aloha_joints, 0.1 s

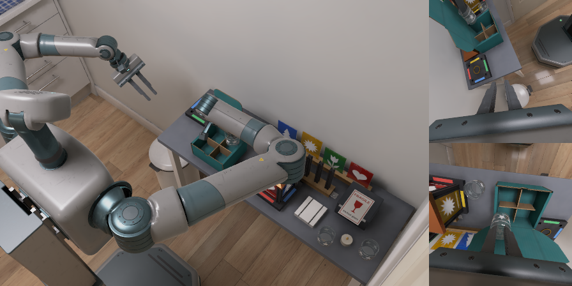R joints 85 28 -100 113 59 -81 92, 620 -86 145, 37 -2 -93, 4 100 -1, 19. L joints 82 68 -93 117 90 -55 121, 560 285 172, 21 -42 -88, -93 19 -31, 24. Torso joints 768. Base. Camera -80 -713 1405, 40 42 -81, 64 -76 -7
[1.432, 1.184, -1.628, 2.036, 1.578, -0.954, 2.113, 0.19, 1.492, 0.483, -1.738, 1.965, 1.036, -1.416, 1.601, 0.15, 0.768, 0.000, 0.000, 0.000]

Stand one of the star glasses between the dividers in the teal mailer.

[1.432, 1.185, -1.628, 2.039, 1.577, -0.954, 2.116, 0.19, 1.482, 0.443, -1.735, 1.921, 1.026, -1.400, 1.574, 0.20, 0.768, 0.000, 0.000, 0.000]
